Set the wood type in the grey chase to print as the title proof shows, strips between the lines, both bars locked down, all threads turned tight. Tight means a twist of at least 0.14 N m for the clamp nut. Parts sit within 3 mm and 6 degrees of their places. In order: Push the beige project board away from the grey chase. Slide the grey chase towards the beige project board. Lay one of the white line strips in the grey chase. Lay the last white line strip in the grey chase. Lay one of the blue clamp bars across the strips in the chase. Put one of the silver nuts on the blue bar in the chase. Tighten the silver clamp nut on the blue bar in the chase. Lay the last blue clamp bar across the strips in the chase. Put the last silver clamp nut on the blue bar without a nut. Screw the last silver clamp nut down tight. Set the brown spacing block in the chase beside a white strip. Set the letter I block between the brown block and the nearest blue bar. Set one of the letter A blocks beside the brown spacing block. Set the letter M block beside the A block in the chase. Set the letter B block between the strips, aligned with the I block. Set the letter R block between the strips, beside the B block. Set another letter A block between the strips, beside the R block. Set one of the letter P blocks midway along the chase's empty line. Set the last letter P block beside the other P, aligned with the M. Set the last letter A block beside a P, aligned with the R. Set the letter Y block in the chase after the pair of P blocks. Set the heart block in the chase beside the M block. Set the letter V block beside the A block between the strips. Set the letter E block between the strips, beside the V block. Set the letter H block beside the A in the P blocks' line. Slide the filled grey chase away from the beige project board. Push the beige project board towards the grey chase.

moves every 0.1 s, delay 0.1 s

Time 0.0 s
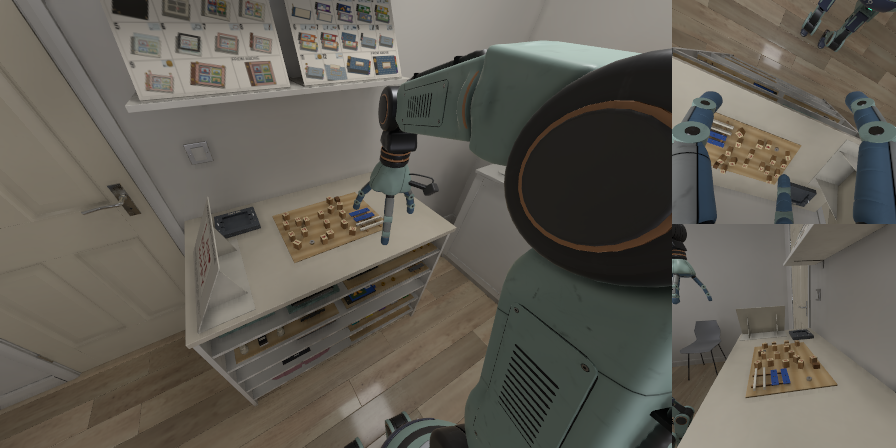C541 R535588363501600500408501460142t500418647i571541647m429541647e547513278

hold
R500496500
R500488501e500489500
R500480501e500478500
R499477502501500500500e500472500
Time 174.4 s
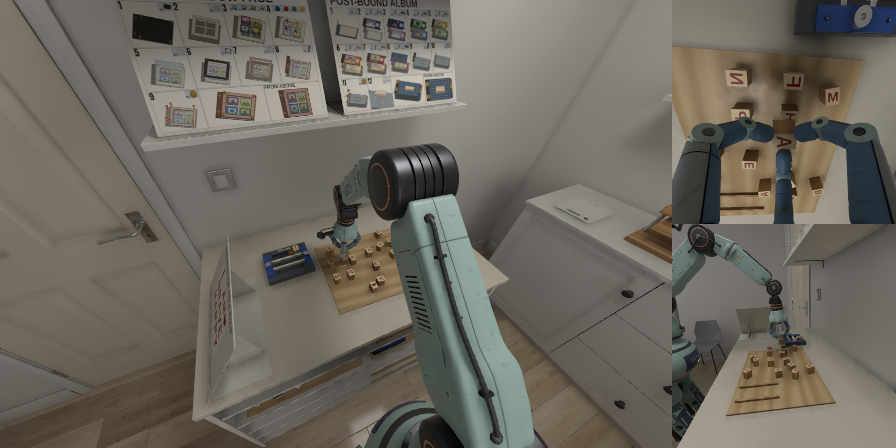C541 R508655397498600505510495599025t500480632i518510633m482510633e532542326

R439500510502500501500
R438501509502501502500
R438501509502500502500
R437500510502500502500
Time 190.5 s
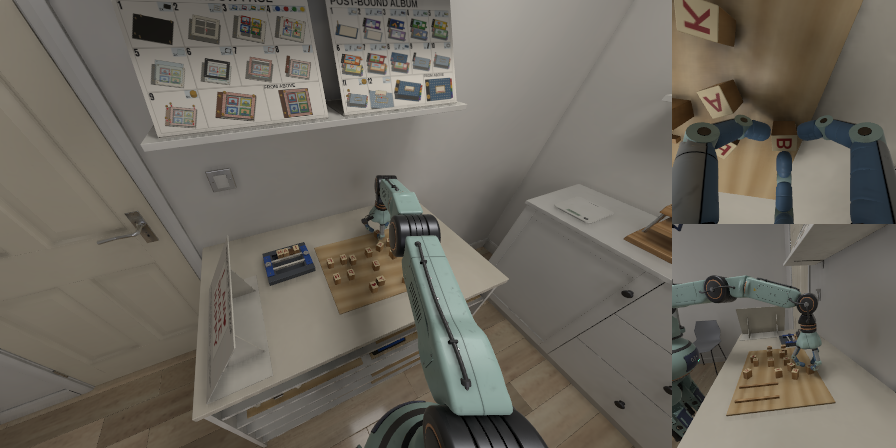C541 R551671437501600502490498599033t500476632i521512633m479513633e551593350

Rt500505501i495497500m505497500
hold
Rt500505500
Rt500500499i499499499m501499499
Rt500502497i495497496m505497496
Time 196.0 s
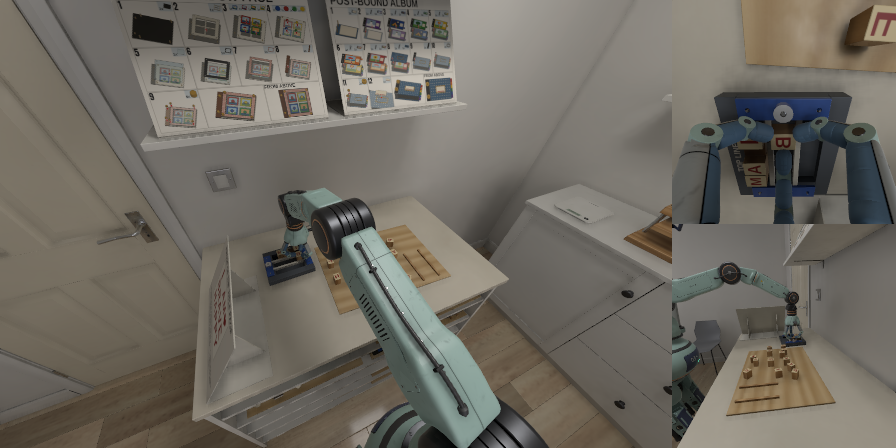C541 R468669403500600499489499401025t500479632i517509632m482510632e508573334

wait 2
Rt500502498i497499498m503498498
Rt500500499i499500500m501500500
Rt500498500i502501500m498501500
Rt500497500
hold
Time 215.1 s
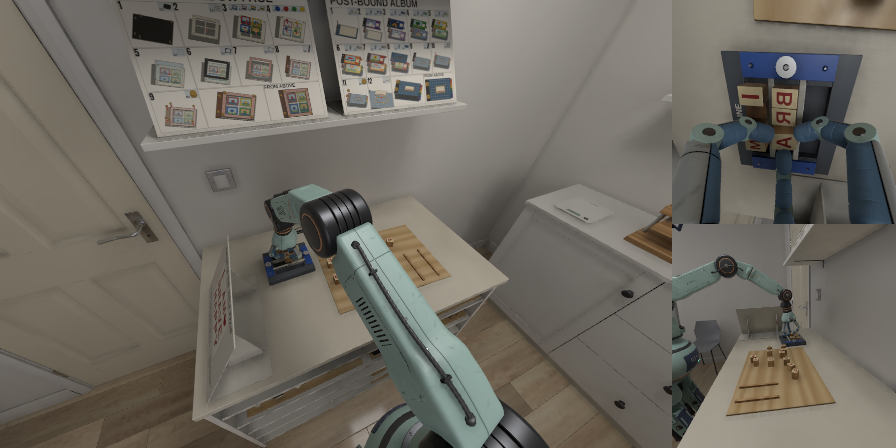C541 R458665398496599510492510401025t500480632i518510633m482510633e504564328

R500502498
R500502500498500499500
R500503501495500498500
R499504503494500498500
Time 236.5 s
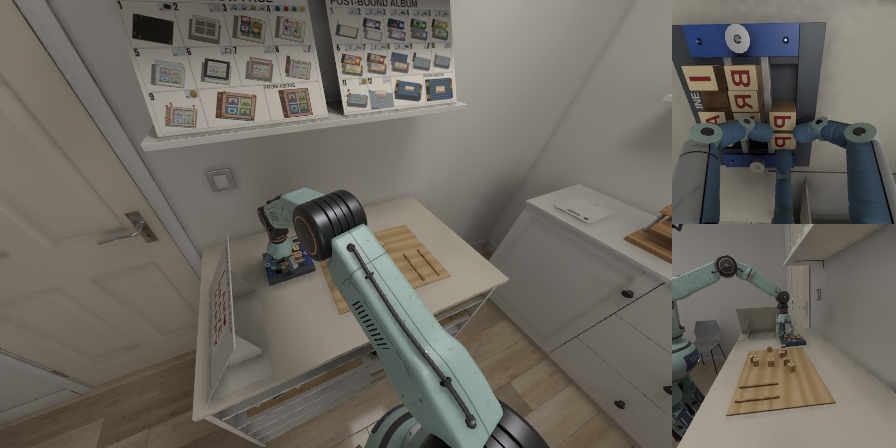C541 R456668388500600502488502401025t500478633i518509632m483509632e502563326

Rt500497500i502501500m498501500
hold
Rt500499500i502501500m497502500
Ri501501500
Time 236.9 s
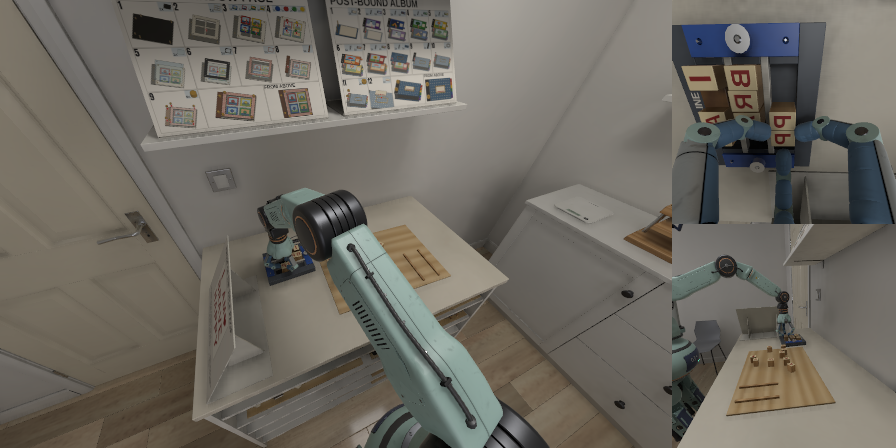C541 R456668388500600503488502401029t500476633i519510632m481510632e502563326

Rm499501500
hold
hold
R500496500500501500500t500499500i501501500m499501500
R503491501
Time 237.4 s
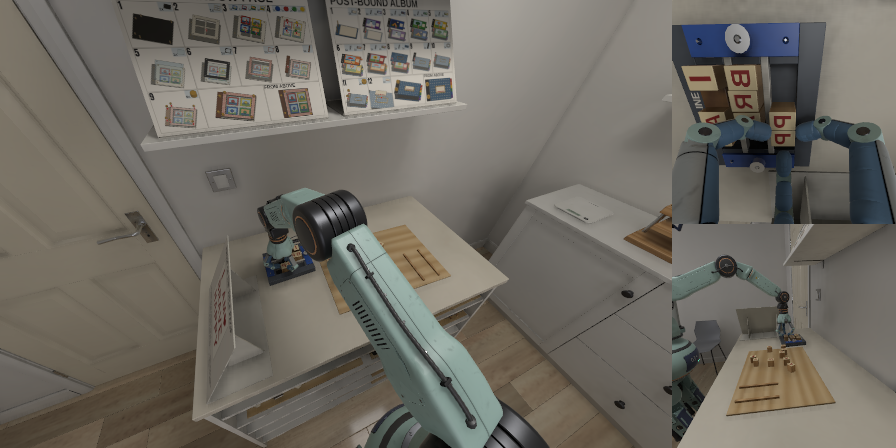C541 R456667388500600503487502401030t500476632i520511632m480512632e502563326

R516486505500504500500
R532483510499509500500
R547488514499513500500
R557495517499516500500
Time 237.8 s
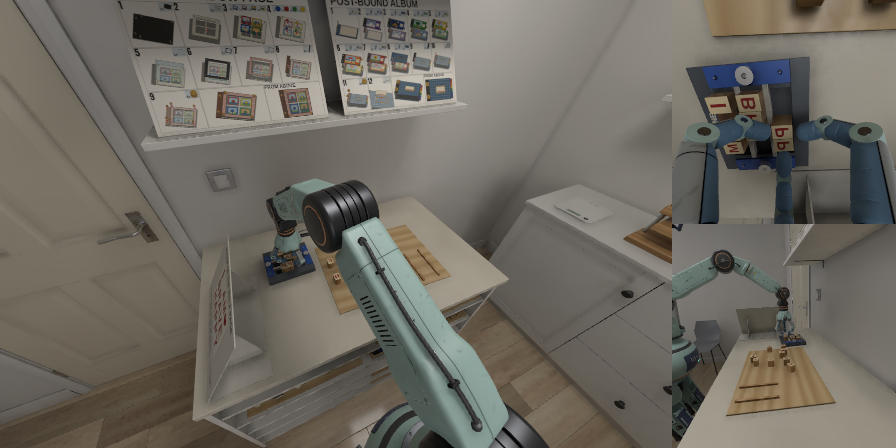C541 R466662391500600502478502402032t500476632i521512632m479512633e506558326

R559498518500518500500
R560499518500520500500
R560500517499521500500
R559501517499522500500
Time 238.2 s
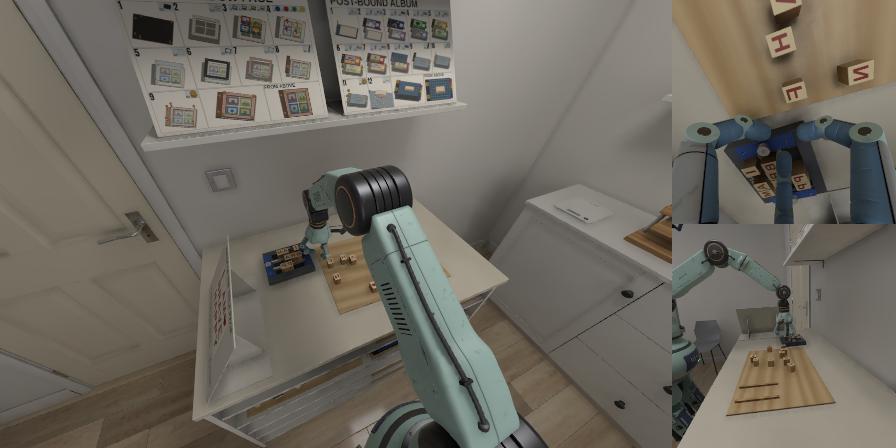C541 R495661400499600501448501415032t500476632i521512632m479512633e523552331

R558500518499522499500
R559500518499521499500
R558500517500520500500
R559500518500520500500
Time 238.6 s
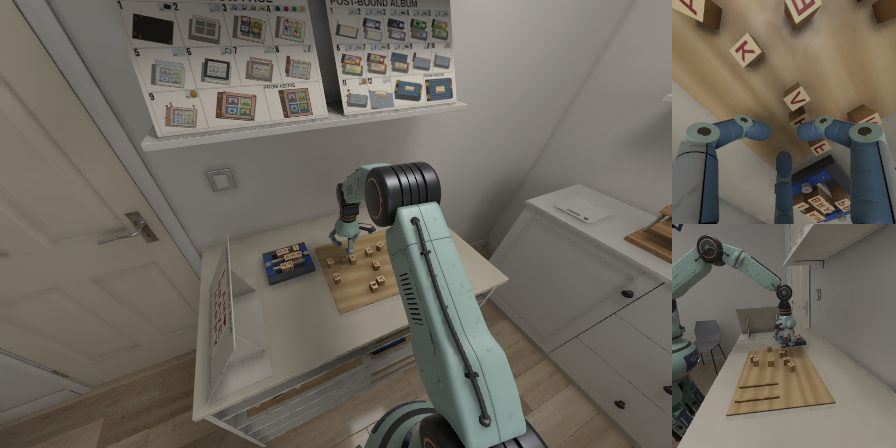C541 R521661408499600500423500436032t500476632i521512632m479512633e535553335

R559501518500519499500
R558502517500518499500
R549506514500514500500
R538510511500509500500
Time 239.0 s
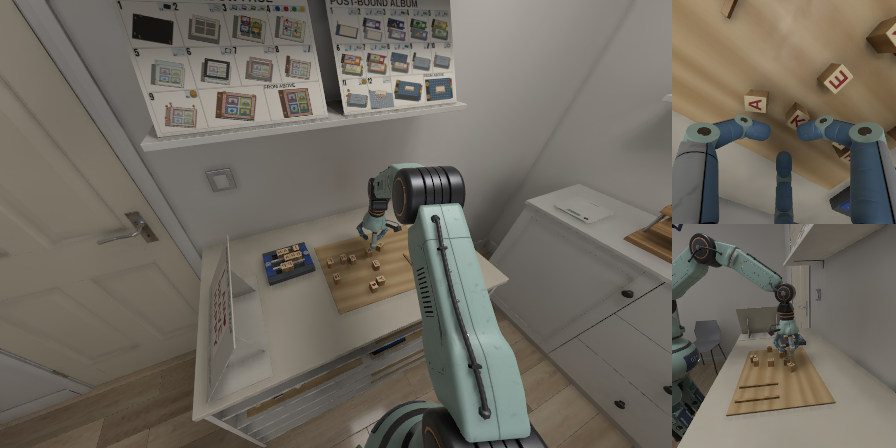C541 R543662415500600500410500457032t500476632i521512632m479512633e545556338

R523510507500506499500
R509508503500503499500
R502505501
hold
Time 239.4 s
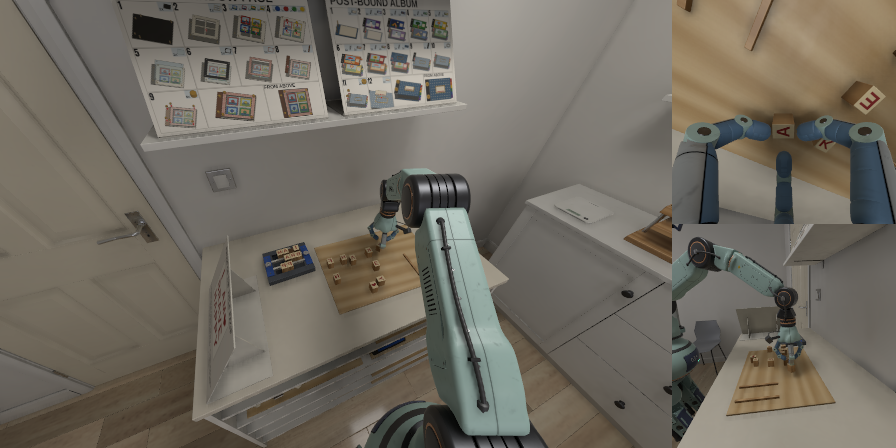C541 R552666417500600500407500464032t500476632i521512632m479512633e551561341

hold
hold
R500504500
R500509500500501500500
R500510500
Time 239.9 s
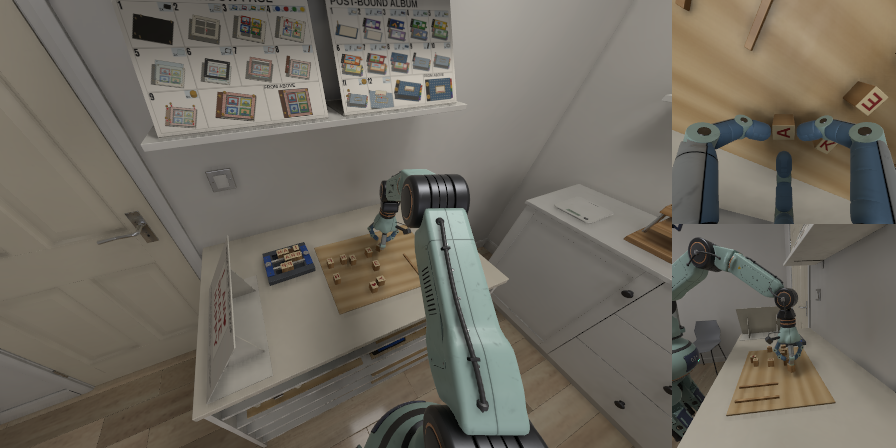C541 R552667417500600500407500464032t500476632i521512632m479512633e551562342

R500508500
R500506500
R500504500
R500502500
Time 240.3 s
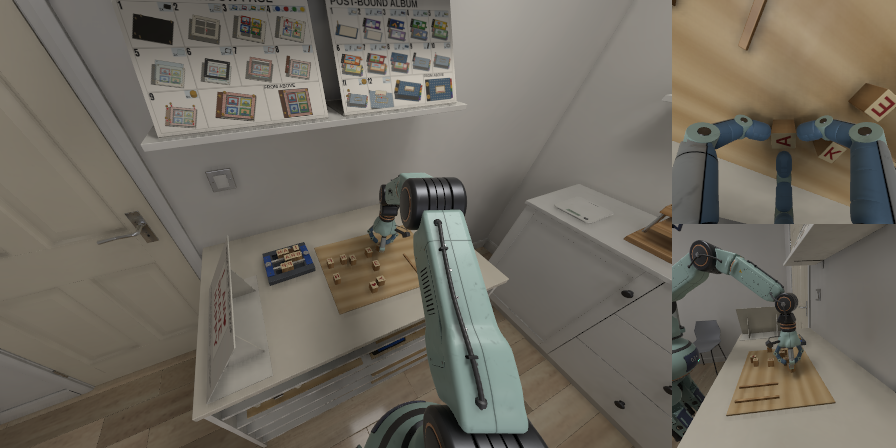C541 R552670417500600500407500465032t500476632i521512632m479512633e551564342

hold
Rt500505500i496498500m504498500
hold
Rt500505500m504498500
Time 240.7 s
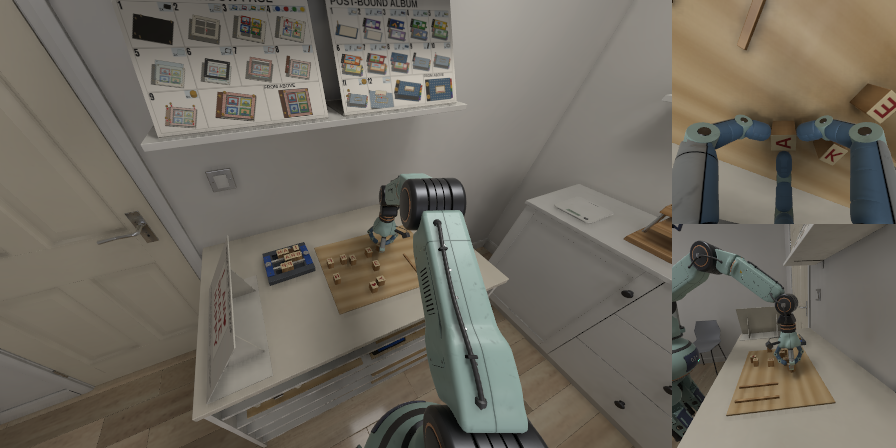C541 R552671417500600500407500465031t500476632i520512632m479512633e551564343

Rt500501500i496498500m502499500
Rt500500499i498499499m503498498
Rt500502498i496498497m505497497
hold
hold
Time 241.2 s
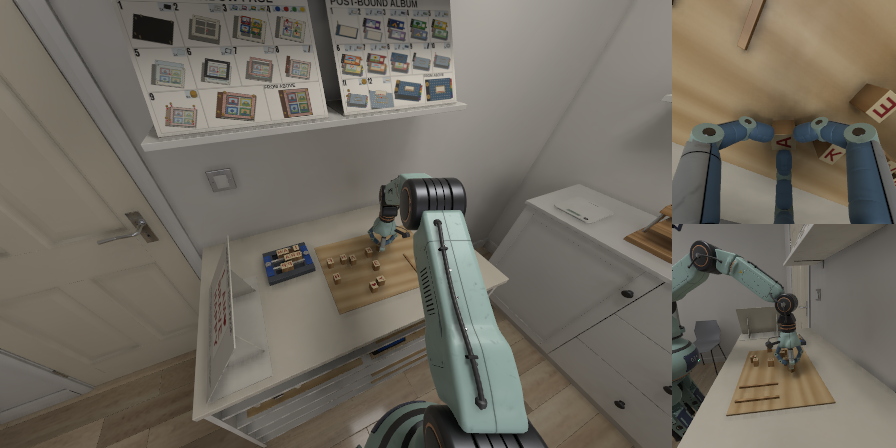C541 R552671417500600500407500464025t500479632i517510632m482511632e551564342

R500496500i496498497m505497497
R498488500500498500500t500503498i495497497m506496497
R490474498501494500500t500504498i494497497m507496496
R479464494501489500500
R462469488501484500500
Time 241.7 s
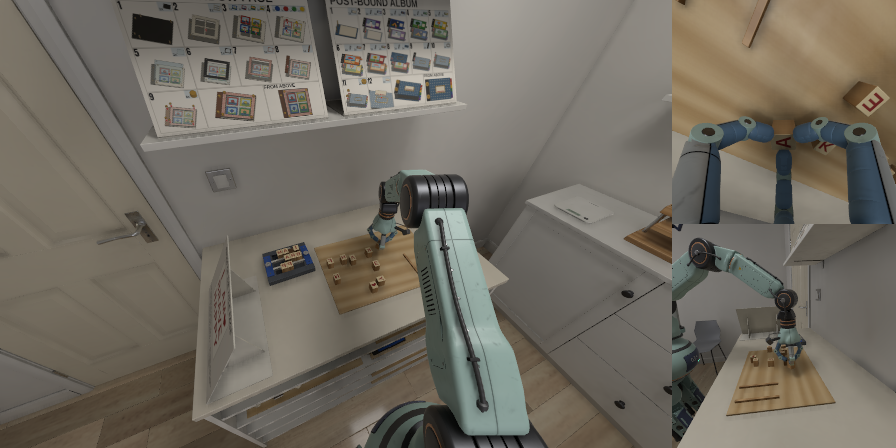C541 R550665417500600501408500461025t500479632i517510632m482510632e549560340

R446481484502480500500
R439492483502478500500
R437498482502477500500
R438500482502476500500
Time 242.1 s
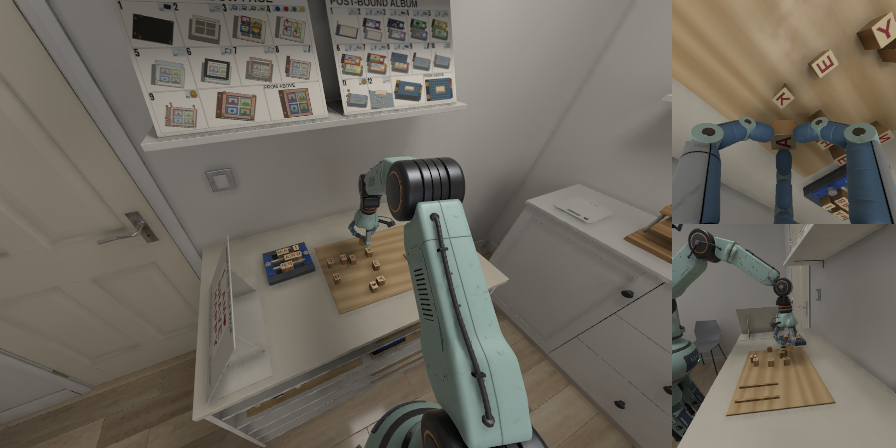C541 R529655411500600504423502436025t500479632i517510632m482510632e539550334

R437500482502475500500t500505497m507496496
R437500482503476500500
R437500481503477500500i493496496m508495495
R438500482502478500500t500506496i492495495
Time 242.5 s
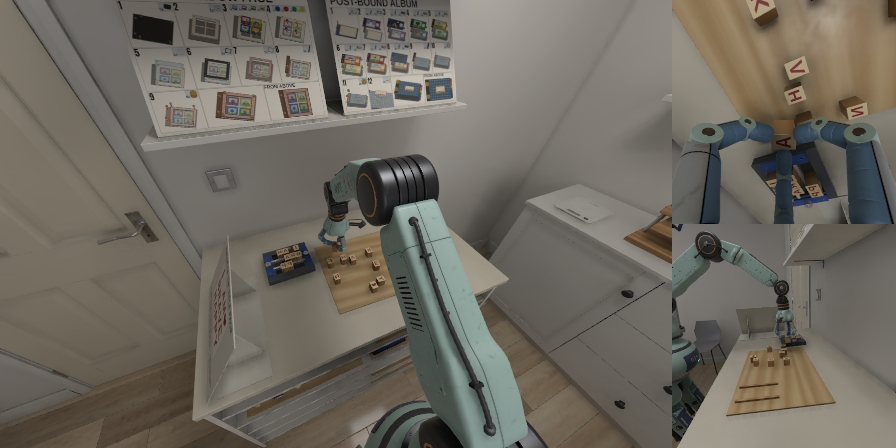C541 R501656402499600507452505413025t500479632i517510632m482510632e526547328

R440501482502479499500t500505497i493496496
R446504484502483499500
R455507487501488500500
R472509492501492501500t500506497
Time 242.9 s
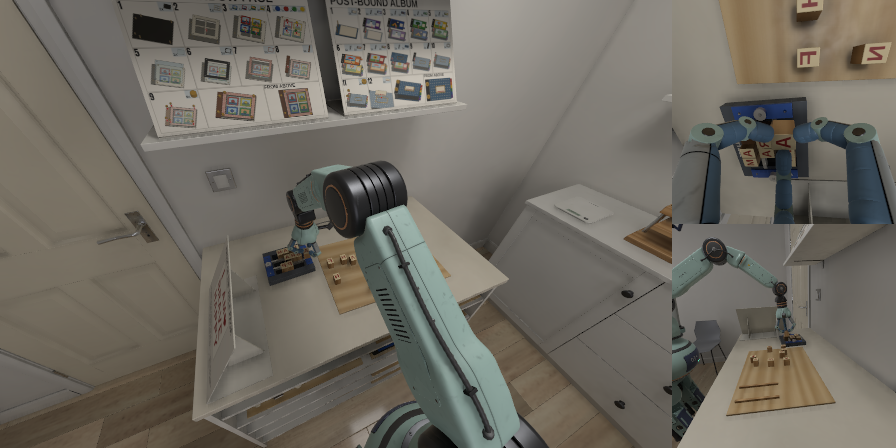C541 R475656395498600510481509402025t500479632i517510632m482510632e514549324

R488508497501496501500
R497504499t500506496i492495495m509495494
Rt500505497i494496496m508495495
Rt500504497m507496496
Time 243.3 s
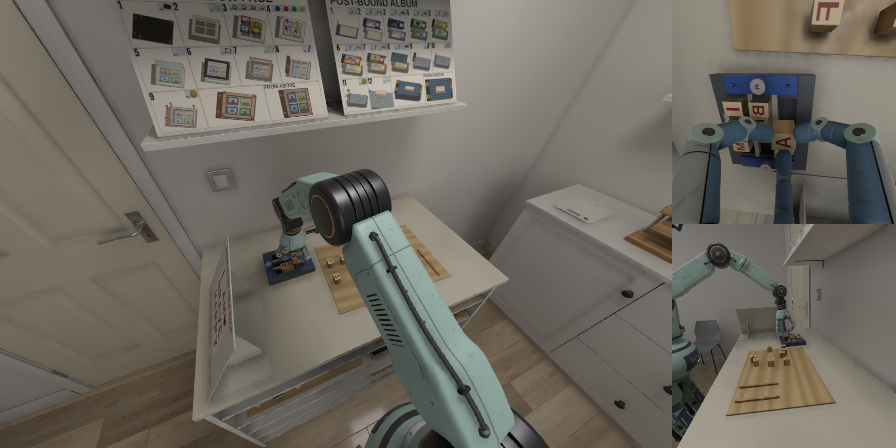C541 R467659392497599510488510401025t500479632i517510632m482510632e510552324

hold
hold
R501505500i495497497
R502509500499501501500
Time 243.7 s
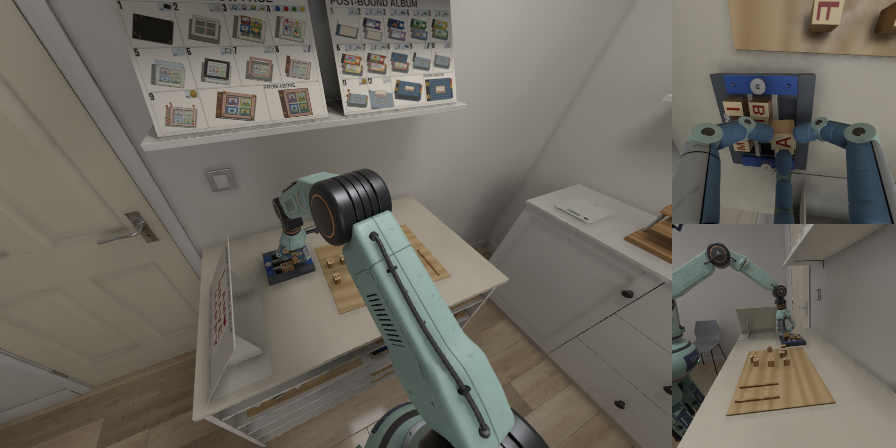C541 R467659392496599510488510401025t500479632i517509632m482510632e510552324

R501510500
R499509499500500501500
R498508498
R498507499
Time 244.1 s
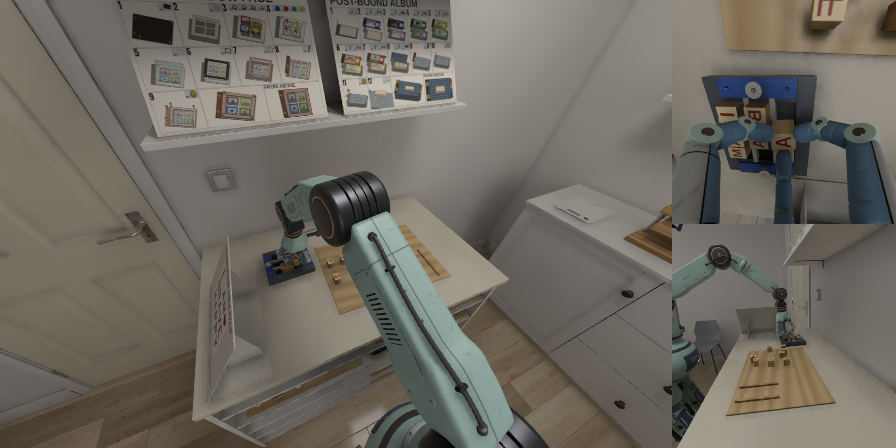C541 R467663392495599510487509401025t500479632i517510632m482510632e510554325

R498506500
R499505500
R500503499
R501502498
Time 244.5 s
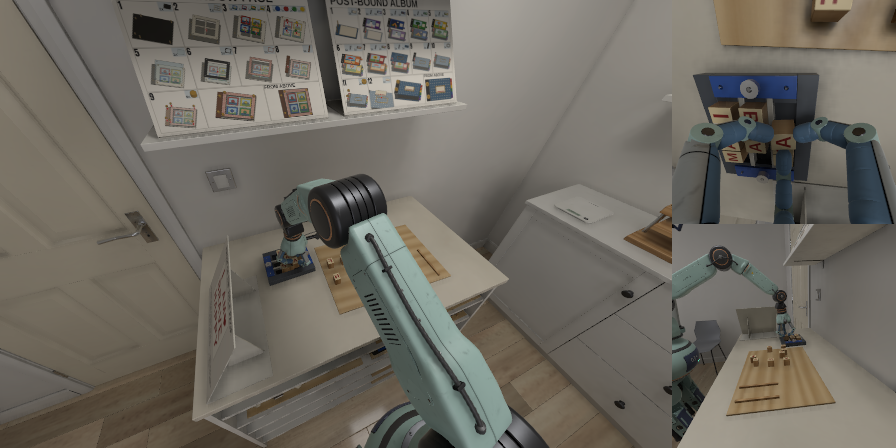C541 R466666392495599510487509401025t500479632i517510632m482510632e509555326

R500502499497500499500
R499503502495500498500
R499505504493500497500
R499505503493500497500
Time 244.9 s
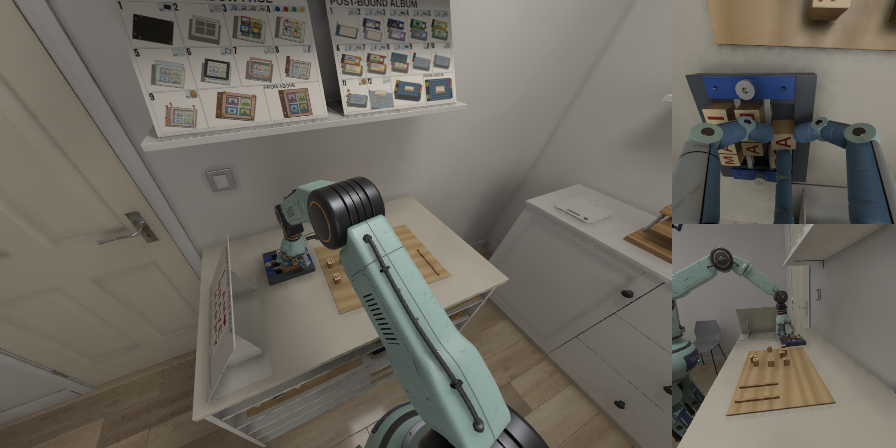C541 R466667392497600506487506401025t500479632i517510632m482510632e508558327

R499503502496500498500
hold
hold
hold
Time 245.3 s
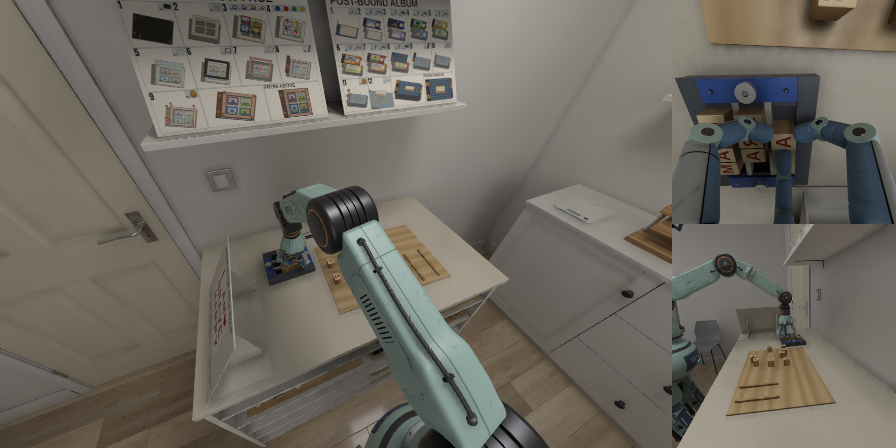C541 R466668393500600500487500401025t500479632i517510632m482510632e507563329

Rt500503499i496497497m505497497
Rt500501499i499499499m502499499
Rt500499500i501501500m499501500
Rt500498500i502501500m498501500
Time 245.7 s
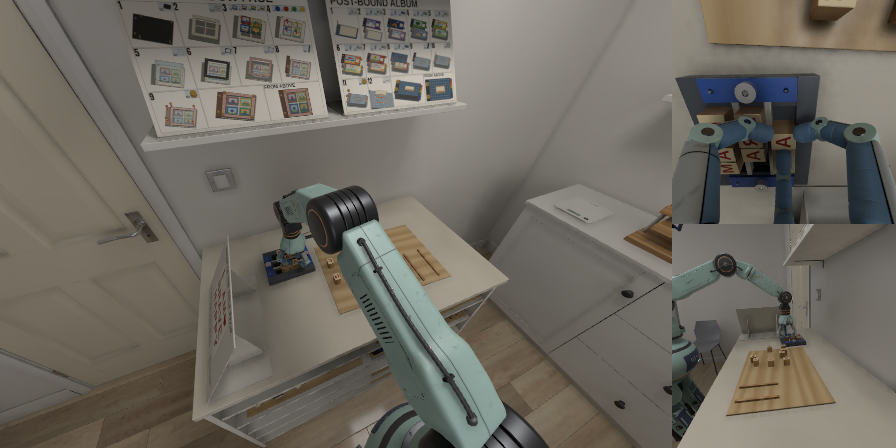C541 R466668393500600500487500401025t500479632i517509632m482510632e507563329

hold
Ri502501500
Ri502501500m499501500
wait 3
R500495500499502500500t500498500i501501500m499501500
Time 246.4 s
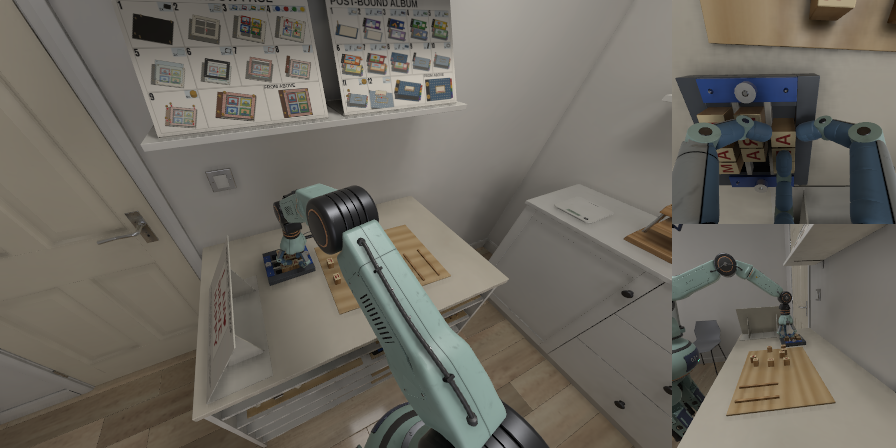C541 R466668393500600500487500401030t500477632i520511632m480512632e507563329

R503490499499507500500
R514486497500522500500
R526485494500538500500
R532489493500546500500
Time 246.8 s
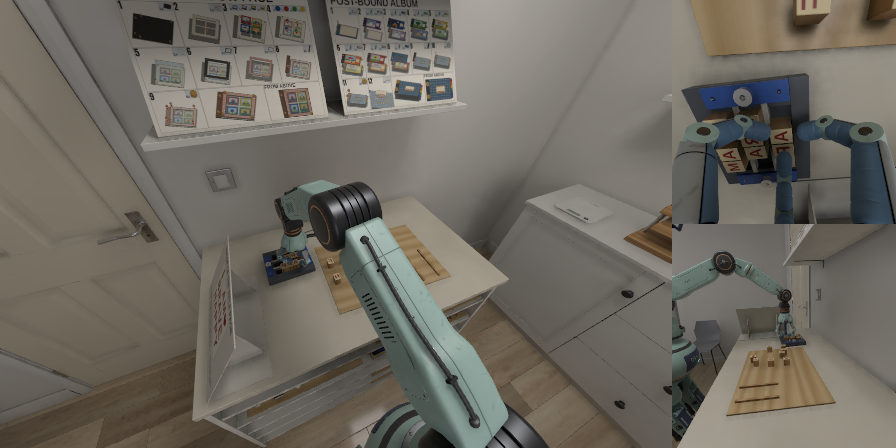C541 R469664392500600499471499404033t500475632i521512632m479512632e509559328

R533494493499551499500
R532498493499552499500
R531499493499552499500
R529500494499552499500
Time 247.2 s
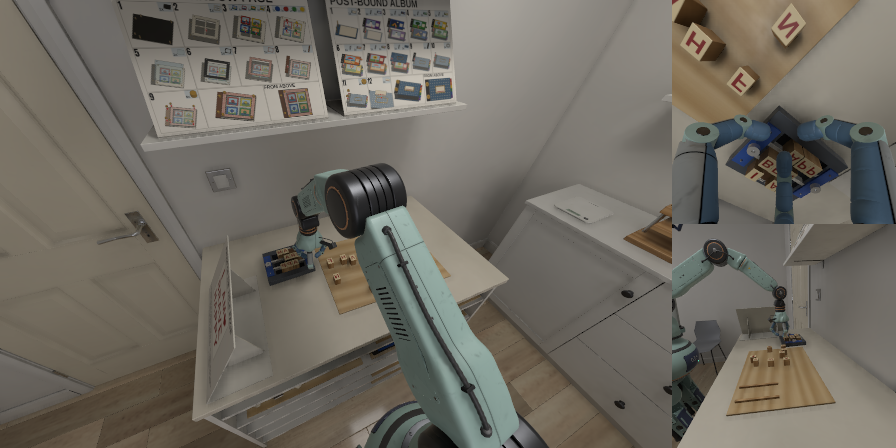C541 R483661389499600500414499449033t500475632i521512632m479513632e517549326

R528500494499552499500
R527500494499552500500
R526500494500552500500
R527500494499552499500
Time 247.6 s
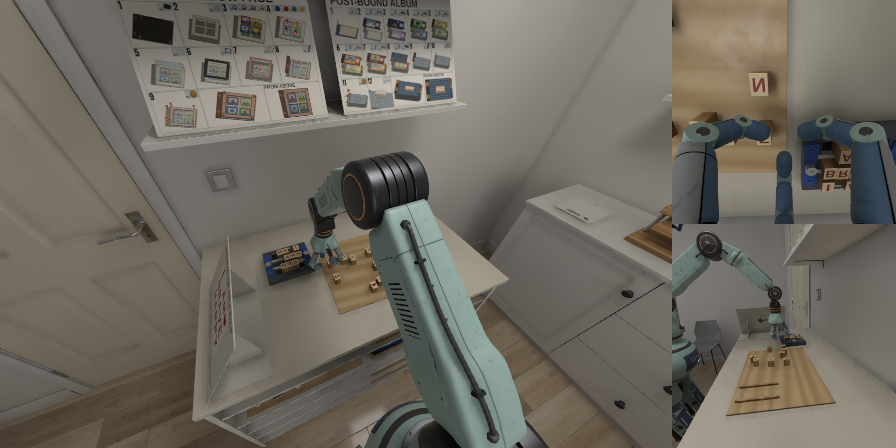C541 R497661386499600500407499535033t500475632i521512632m479513632e524543324

R526500494499552499500
R525500495500551499500
R526500495500552500500
R526499494499552500500
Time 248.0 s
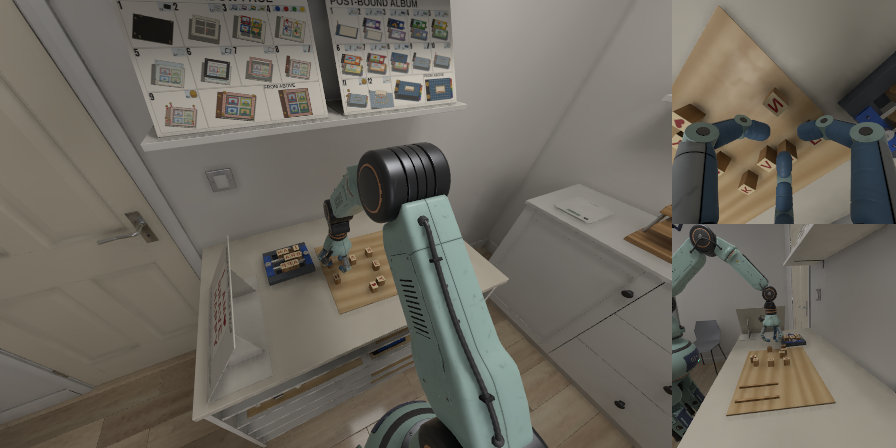C541 R509661383500600500460500592033t500475632i521512632m479513632e530539323

R526500494499552500500
R526500494500551499500
R527500494500551499500
R529500494499552500500
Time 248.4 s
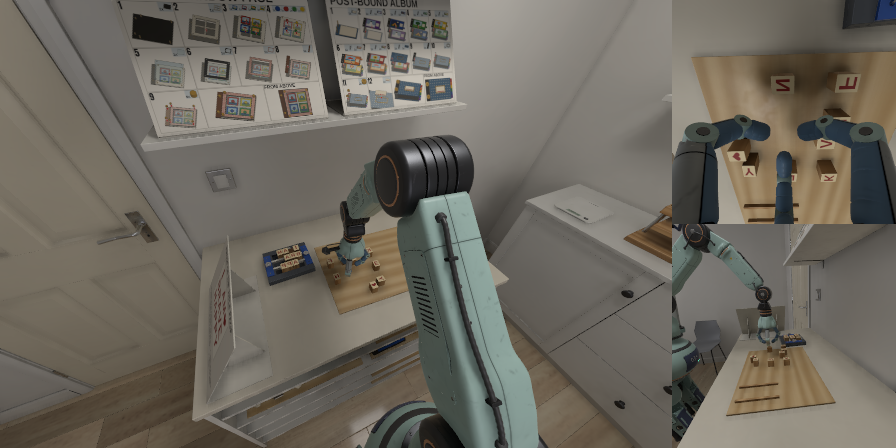C541 R519661381500600500528500596033t500475632i521512632m479513632e534537322

R530500493499553500500
R531500493500552499500
R532502493500551499500
R533505493500549500500
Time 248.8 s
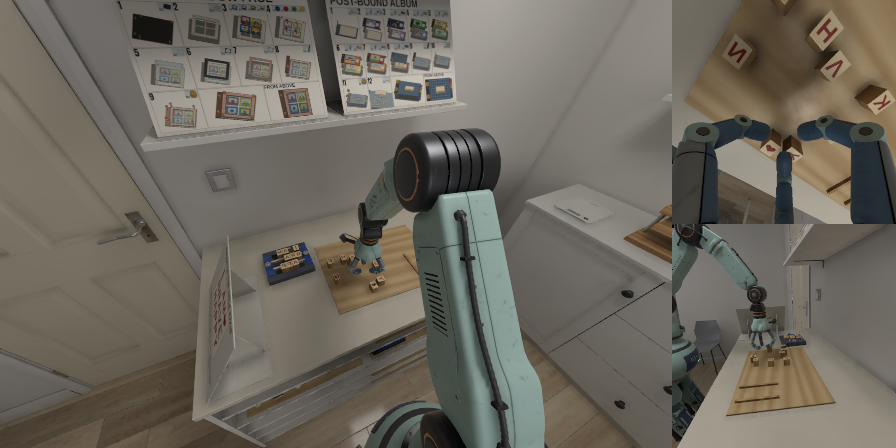C541 R532661378500600500588500547033t500475632i521512632m479513632e540535321

R531508493500544500500
R521509495500530500500
R510509498500516499500
R503505499499507499500
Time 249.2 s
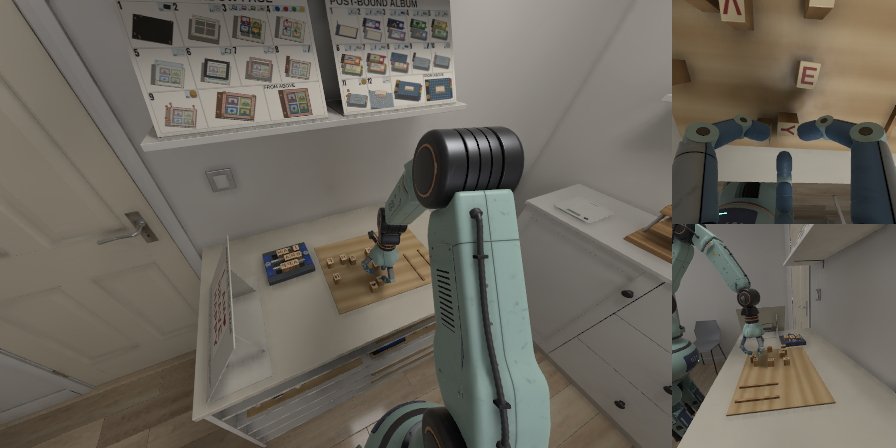C541 R544664376499600500599501486033t500475632i521512632m479513632e546534321

R500502500
hold
hold
hold
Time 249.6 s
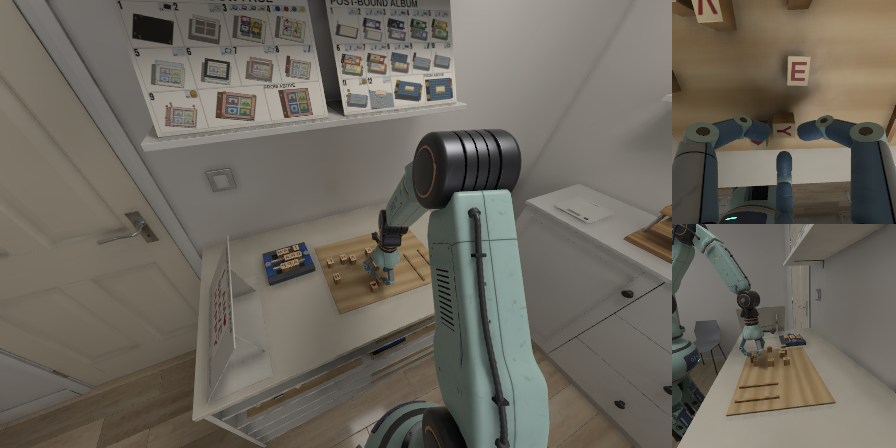C541 R545666376500600499598500479033t500475632i521512632m479513632e546535322

R499504500501499500500
R499509501501498500500
R500510501
R500508501
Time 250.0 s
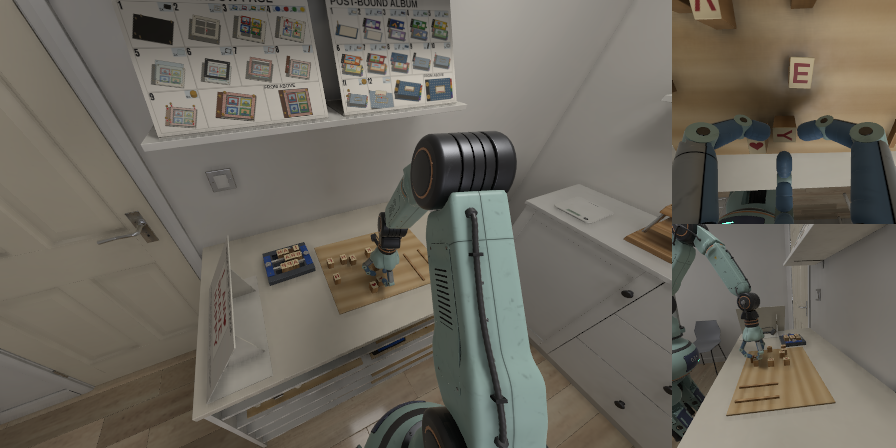C541 R545668376500600500598500481033t500475632i521512632m479513632e546536323

R500506500
R500504500
R500502500
hold
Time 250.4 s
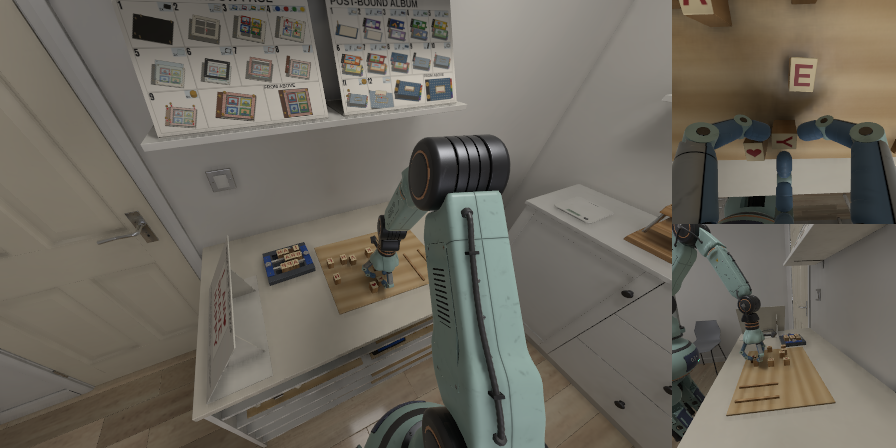C541 R545671376500600500598500481033t500475632i521512632m479513632e546538325

hold
Rt500505500i496498500m504497500
hold
Rm504497500
Rt500503500i496498500m504498500
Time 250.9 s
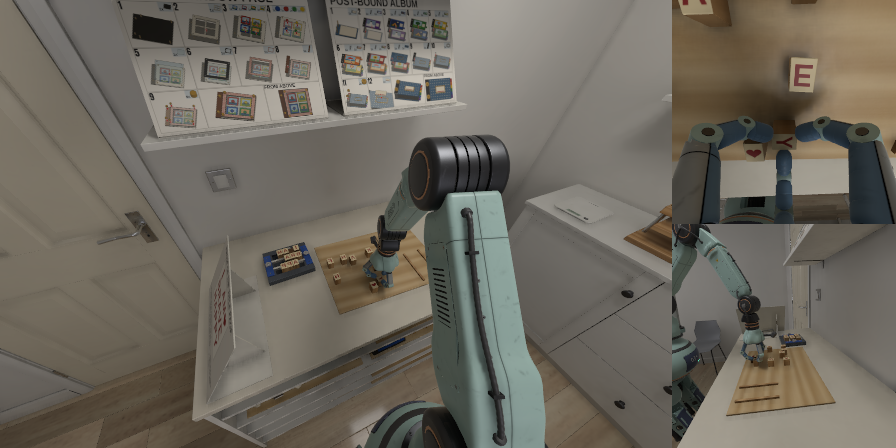C541 R545671376500600500598500481026t500479632i519511632m482511633e546538325

Rt500499500i498499499m502499499
Rt500502499i496498498m505497497
Ri496498497
hold
Rt500502498
Rt500503498i495497497m505497497
Ri494497497m506497497
R500498501t500504498i493497496m507496496
R501494501i493496496
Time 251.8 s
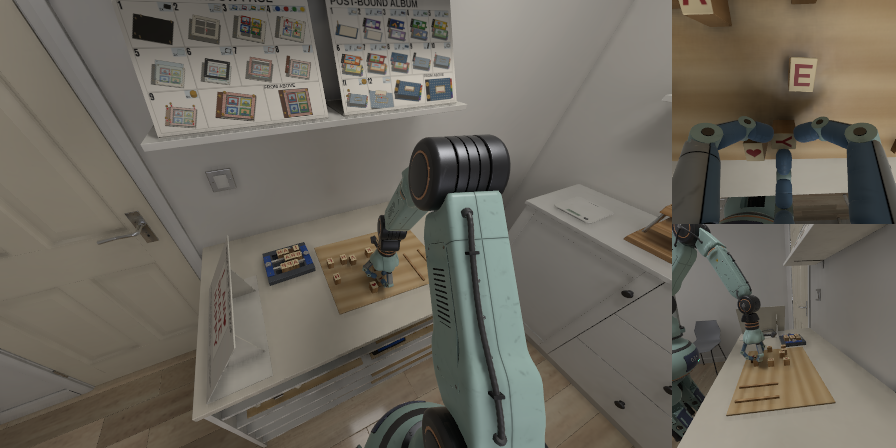C541 R545671376500600500598500481025t500479632i518510632m483510632e546538325

R503485501500499500500t500505497i492496495m508496495
R505474501t500506497i491495495m509495495
R498466503501494500500t500506496i491495494m509495494
R482463505501487500500
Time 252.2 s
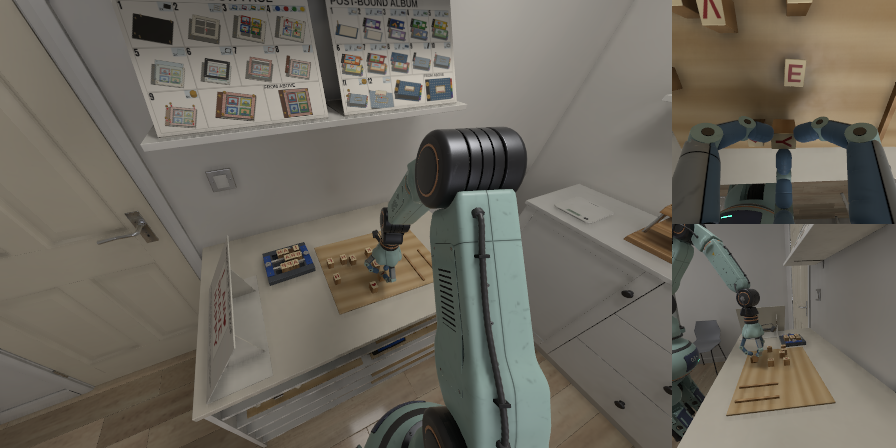C541 R546662377500600501599500483025t500479632i518510632m483510632e547534321

R465472506501480500500
R453486506501476500500
R446495507501473500500
R444499507502471500500
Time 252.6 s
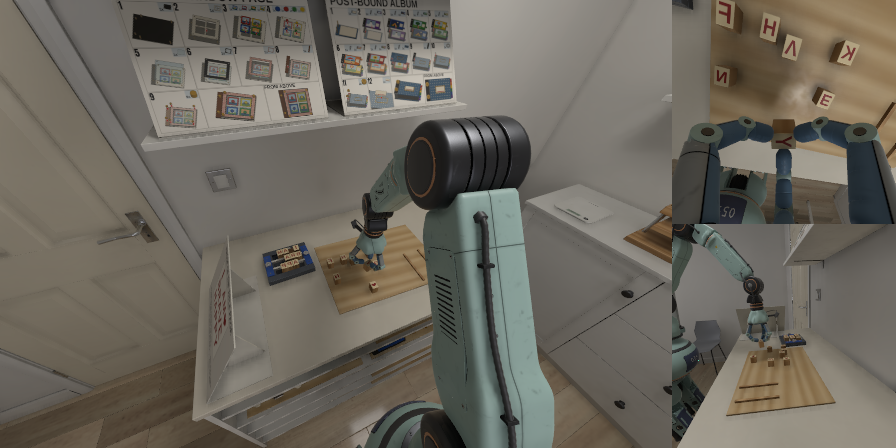C541 R529652379500600503599500515025t500479632i518510632m483510632e541530315

R443500506502470500500
R442500505502469500500
R440500505502468500500
R437501504503467500500
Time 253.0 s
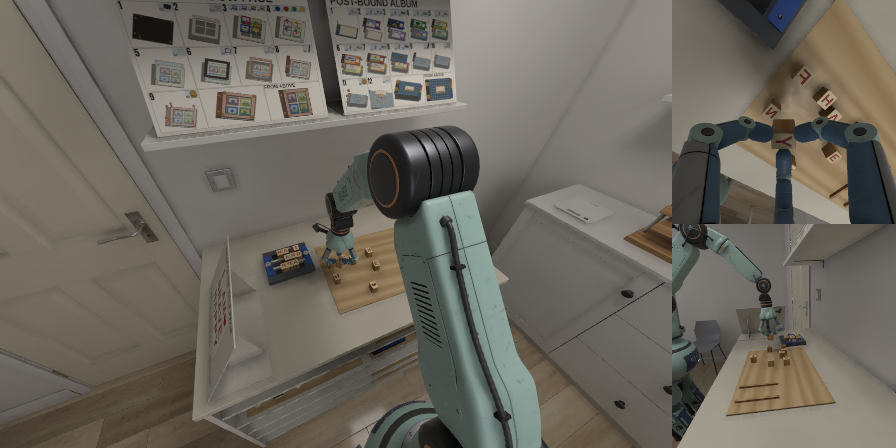C541 R504652382499600505581498559025t500479632i518510632m483510632e530533316

R436501504503468499500
R434500503503469499500
R434501503502472499500
R432503503502474499500
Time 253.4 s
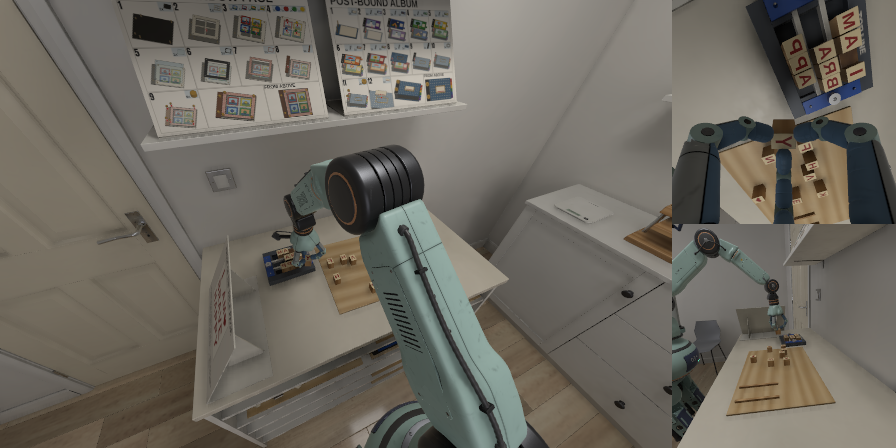C541 R471652383498600508540493591025t500479632i518510632m483510632e513542318

R438509502502478500500
R451515501502483500500
R467517500502488500500
R485513500501494501500
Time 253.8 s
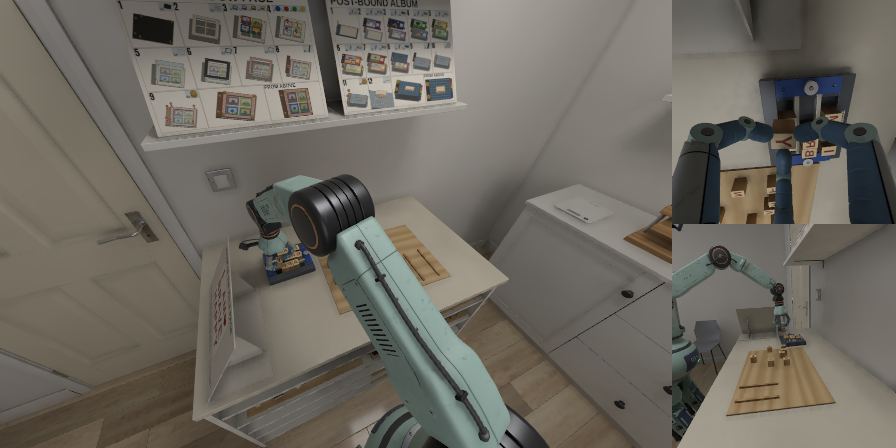C541 R451656384498600510515491598025t500479632i518510632m483510632e503552319

R496508500501498501500
hold
R500501500
hold
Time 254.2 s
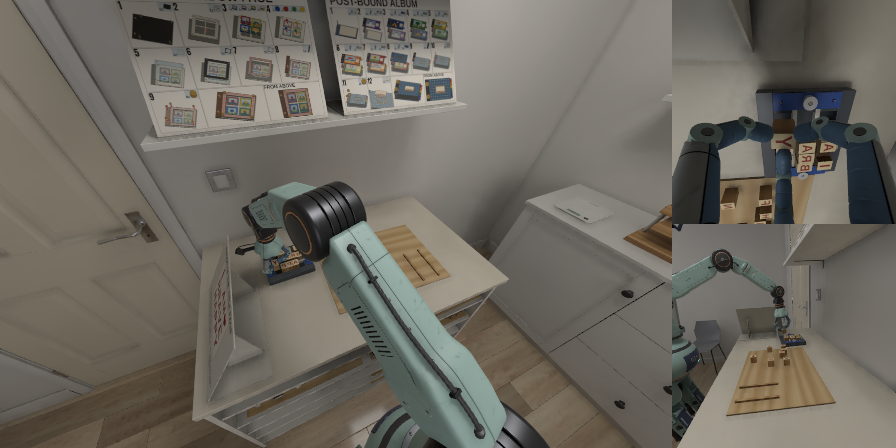C541 R448659384497599511512490599025t500479632i518510632m483510632e500555320

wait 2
R501503502
R501507503500500499500
R502509502
R503509501
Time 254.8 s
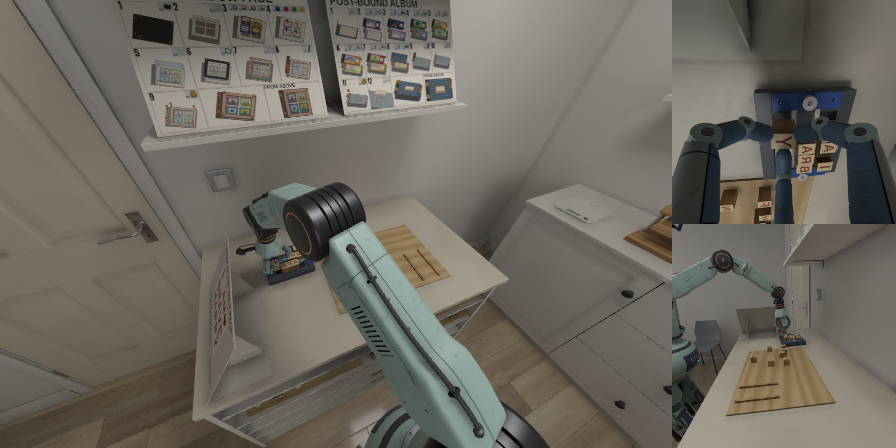C541 R448661384497599511512490599025t500479632i518510632m483510632e500557320

R503508501
R502507501
R501506501
R501506500
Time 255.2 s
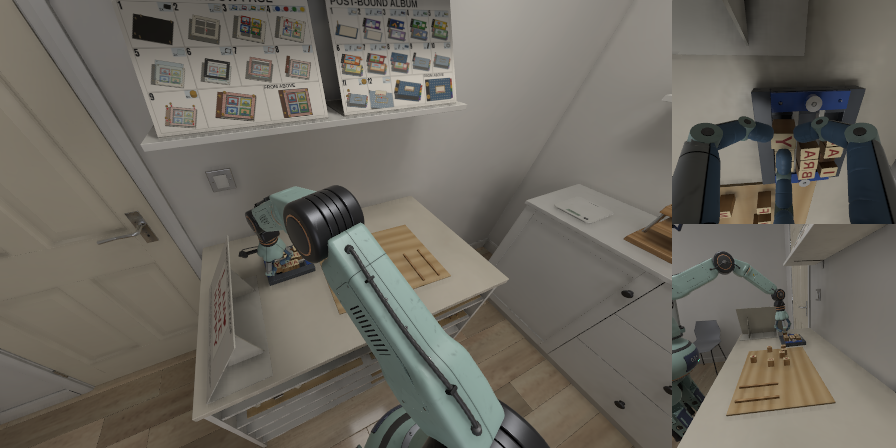C541 R449664385498599511512490599025t500479632i518510632m483510632e500558321

R501504499
R501502498499500500500
R499501500497500499500
R499503502495500497500
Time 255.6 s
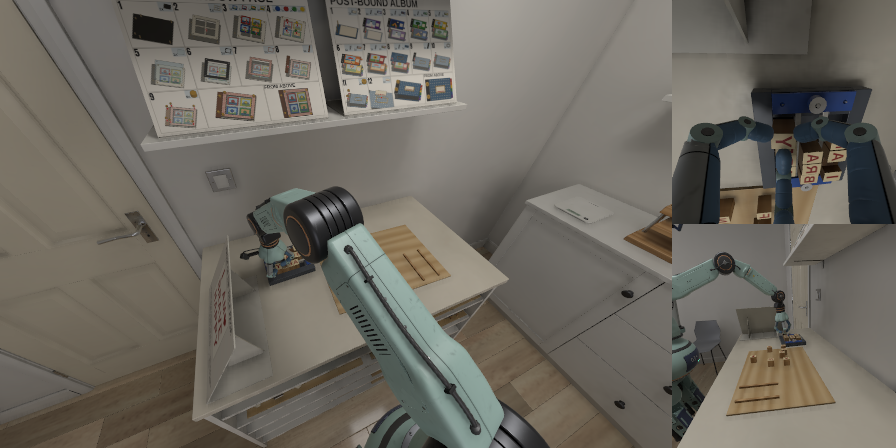C541 R450666385498600509512491599025t500479632i518510632m483510632e499560322

R498505503493500497500
R498505503492500497500
R499503502
hold
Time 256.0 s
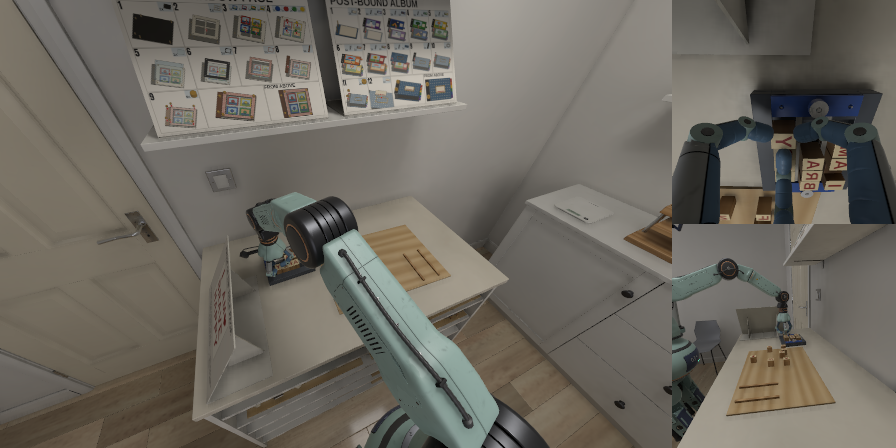C541 R449668385502600500512499599025t500479632i518510632m483510632e498567325

hold
hold
Rt500505497i493496496m506496496
Rt500502499i498499499m502499499
Rt500499500i501501500m499501500
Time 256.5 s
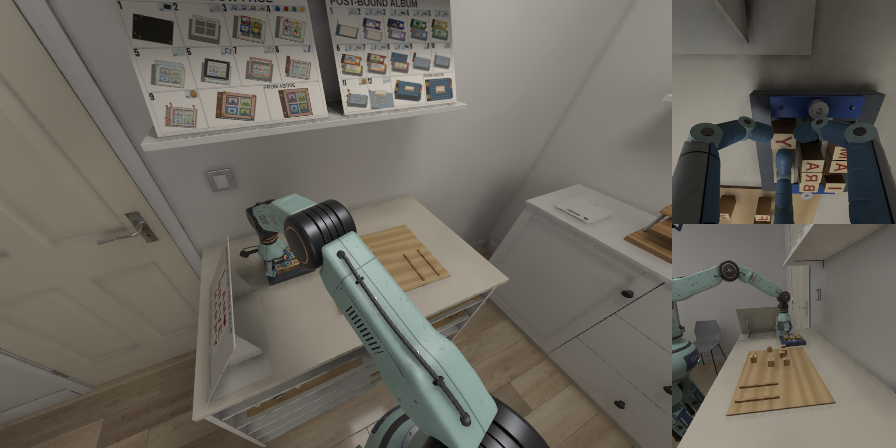C541 R449668385502600500511500599025t500479632i518510632m483510632e498568325

Rt500497500i502501500m498501500
hold
Rt500498500m498501500
Ri501501500
